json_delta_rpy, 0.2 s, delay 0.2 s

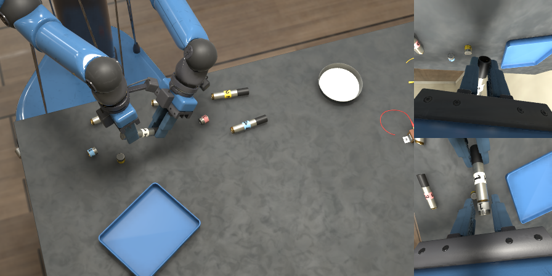R 517 120 156, 12 15 -98, 89 43 17, 30. L 493 192 103, 41 -49 -76, 88 44 19, 19. Base. Camera 1209 155 1553, -42 9 -90, 13 99 4

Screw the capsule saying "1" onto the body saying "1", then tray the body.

{"right": {"position": {"x": 0.6, "y": -1.3, "z": -1.5}, "rotation": {"roll": 6.6, "pitch": 3.1, "yaw": 1.3}}, "left": {"grip": 0.00}}
